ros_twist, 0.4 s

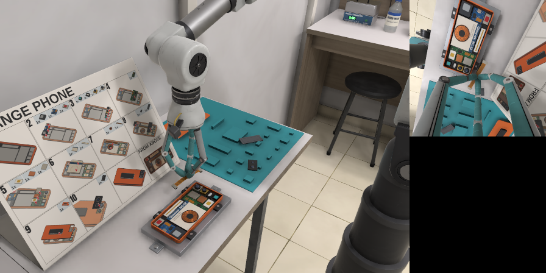R 443 123 55, 0 -1 -100, 98 -19 0, 1, tips 0 -8 200, 6 4 200, -5 4 199. Base. Camera 50 680 626, 43 -70 -56, -84 -54 3

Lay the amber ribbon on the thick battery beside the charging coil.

twist: {linear: {x: -0.070, y: 0.152, z: -0.016}, angular: {x: 0.01, y: 0.01, z: 0.23}}
gripper: {position: 0.000}
thumb: {thumb_x: 0.000, thumb_y: 0.000, thumb_z: 0.000}
index: {index_x: 0.000, index_y: 0.000, index_z: 0.000}
middle: {middle_x: 0.000, middle_y: 0.000, middle_z: 0.000}
cmd_vel: {linear: {x: 0.000, y: 0.000}, angular: {z: 0.000}}
